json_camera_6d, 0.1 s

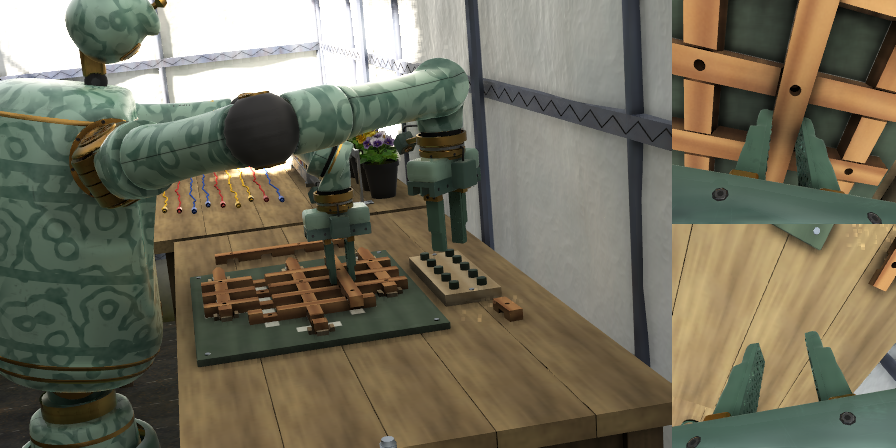R 161 20 1441, 10 97 23, 67 -24 71, 37. L 11 90 1777, 10 97 22, 98 -13 13, 21. Base. Camera 515, -10 -97 -23
{"right": {"position": [0.161, 0.020, 1.441], "rotation": [-0.739, -0.079, 0.669, 0.665, -0.236, 0.708], "gripper": 0.037}, "left": {"position": [0.011, 0.090, 1.777], "rotation": [-0.156, -0.206, 0.966, 0.983, -0.133, 0.130], "gripper": 0.021}, "base": [0.000, 0.000, 0.000]}

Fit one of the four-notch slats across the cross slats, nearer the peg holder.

{"right": {"position": [0.160, 0.020, 1.441], "rotation": [-0.739, -0.078, 0.669, 0.665, -0.236, 0.708], "gripper": 0.037}, "left": {"position": [0.012, 0.098, 1.779], "rotation": [-0.155, -0.206, 0.966, 0.983, -0.133, 0.130], "gripper": 0.000}, "base": [0.000, 0.000, 0.000]}
